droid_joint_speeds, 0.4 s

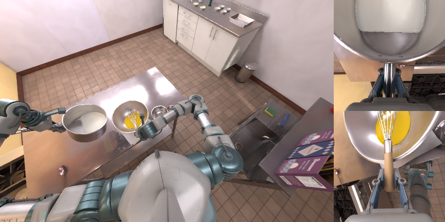R joints 72 12 -87 129 -130 86 115, 308 112 1111, 29 39 -87, 3 -92 -40, 21. L joints -37 99 51 107 -80 101 -50, 384 476 1254, 0 1 -100, -96 -27 -1, 0. Torso joints 533. Base. Head -15 61. Camera 51 -8 1818, 46 -13 -88, -26 -97 1

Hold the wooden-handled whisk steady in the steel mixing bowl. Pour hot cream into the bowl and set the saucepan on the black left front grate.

[0.00, -0.01, -0.01, -0.01, -0.01, 0.00, 0.00, 1.00, -0.11, 0.58, 0.09, 0.08, 0.06, 0.13, 0.38, 1.00, 0.003, 0.000, 0.000, 0.000, 0.00, 0.00]
